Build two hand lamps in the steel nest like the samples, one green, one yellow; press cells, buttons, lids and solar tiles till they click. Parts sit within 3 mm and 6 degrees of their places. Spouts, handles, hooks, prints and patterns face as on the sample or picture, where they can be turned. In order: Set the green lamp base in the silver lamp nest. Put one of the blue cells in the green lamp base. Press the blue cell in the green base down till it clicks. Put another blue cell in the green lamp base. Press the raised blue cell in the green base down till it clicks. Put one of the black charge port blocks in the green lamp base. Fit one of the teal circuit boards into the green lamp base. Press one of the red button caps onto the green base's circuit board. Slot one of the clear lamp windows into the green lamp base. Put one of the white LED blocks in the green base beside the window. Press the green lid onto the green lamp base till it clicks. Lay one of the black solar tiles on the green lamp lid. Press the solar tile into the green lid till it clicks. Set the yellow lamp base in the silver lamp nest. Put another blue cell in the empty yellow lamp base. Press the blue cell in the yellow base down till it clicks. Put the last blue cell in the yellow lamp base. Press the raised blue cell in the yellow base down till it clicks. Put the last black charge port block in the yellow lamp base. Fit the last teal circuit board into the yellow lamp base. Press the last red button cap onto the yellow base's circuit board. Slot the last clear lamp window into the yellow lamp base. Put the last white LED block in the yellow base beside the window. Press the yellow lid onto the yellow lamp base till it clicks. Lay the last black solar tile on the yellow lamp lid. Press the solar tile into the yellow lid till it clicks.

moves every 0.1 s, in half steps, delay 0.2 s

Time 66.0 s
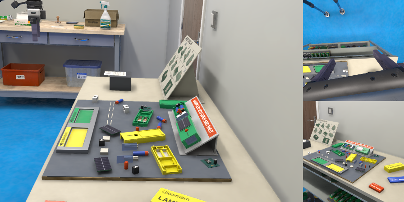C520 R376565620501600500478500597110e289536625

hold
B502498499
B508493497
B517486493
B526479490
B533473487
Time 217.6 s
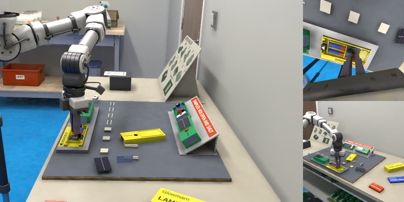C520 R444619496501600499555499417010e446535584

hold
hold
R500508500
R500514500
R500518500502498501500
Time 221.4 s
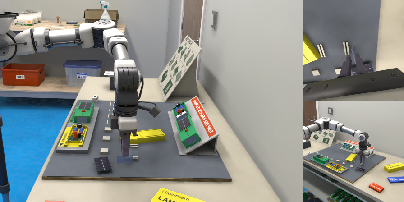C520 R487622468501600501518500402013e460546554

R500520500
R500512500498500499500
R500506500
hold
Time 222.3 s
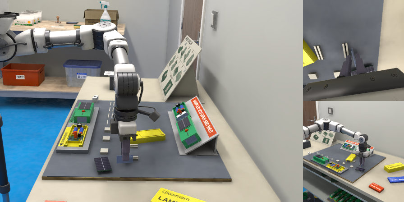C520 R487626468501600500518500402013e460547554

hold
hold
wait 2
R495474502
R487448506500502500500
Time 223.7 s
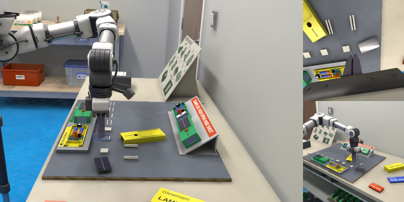C520 R466612476501600499511499401002e455536566

R431518527499506502500
R451526519
R473530510
R490528503500502500500
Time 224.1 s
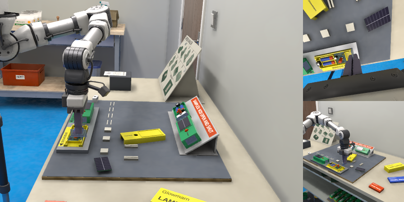C520 R449613483501600499506499400002e452534573

R500516500
hold
R500500500
hold
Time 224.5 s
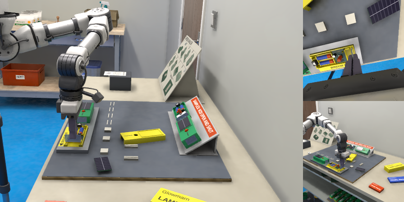C520 R445619485501600499504499400002e453536573

hold
R501504498
R501508498502498501500
R500510500
R500510500
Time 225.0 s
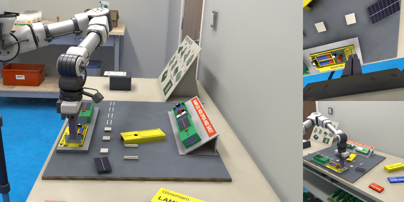C520 R445619485501600499504499400002e453537573

R500510500
R500512500
R500512500
R500510500
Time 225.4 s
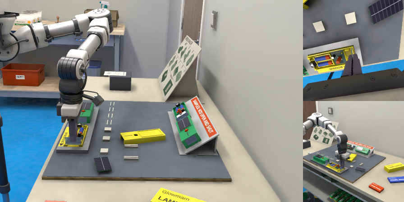C520 R445621485501600500505500400002e453538572

hold
R500502500
hold
hold
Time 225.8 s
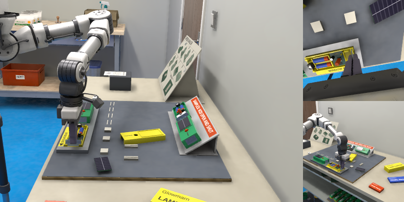C520 R445623484501600500505500400002e454538572

R500502500500500500511
hold
hold
hold
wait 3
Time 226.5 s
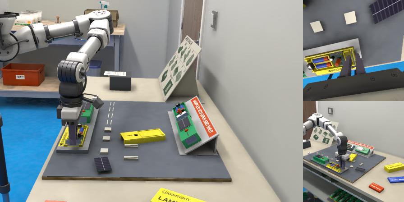C520 R445623484501600500505500400013e454539572

hold
R500474506
R500450519
R499450559500502500500
R498470599499504502538
R499486626499506502500
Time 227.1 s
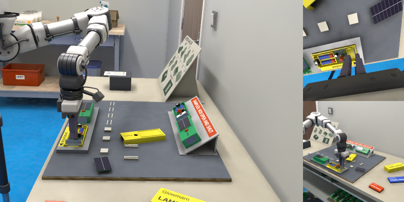C520 R445617487501600500505500400013e452536574

R498496635500506500500
R497500637500506500500
R497502637500506500500
R497502637502506501500
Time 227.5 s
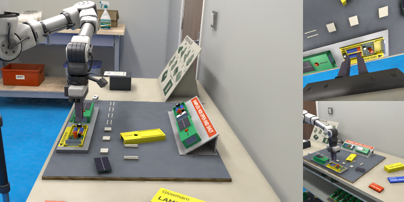C520 R445614510501600499502499400019e435532598

R497500637502504501500
R498500635502504501500e354508562
R498500635500506500500
R500500635500506500500
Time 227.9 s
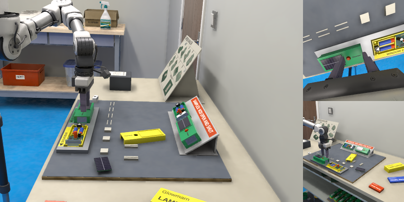C520 R445614542501600500498500400051e405532618

R499500637502506501500
R499500637502506501500
R501502633502506501500
R500504623500506500500
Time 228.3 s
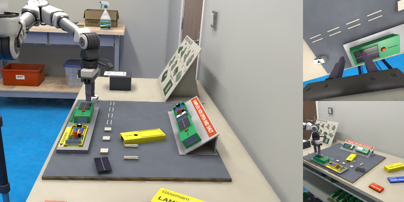C520 R444614570501600500493500400051e377534625

R500508610501506498500
R500520587
R500530561
R500534532
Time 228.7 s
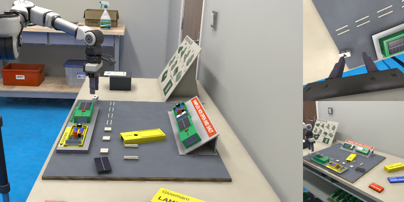C520 R444615593501600500490500401051e361536625

R501530511
R500518500
R501506498
hold
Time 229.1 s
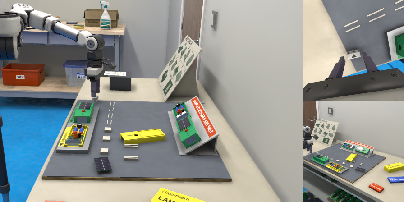C520 R444622601501600500489500401051e359540625

hold
R500508500
R500514500
R501514498
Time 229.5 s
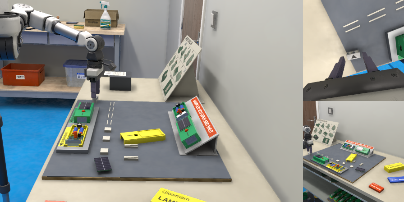C520 R444622601501600501489501401051e359540625

R501510498
hold
hold
hold
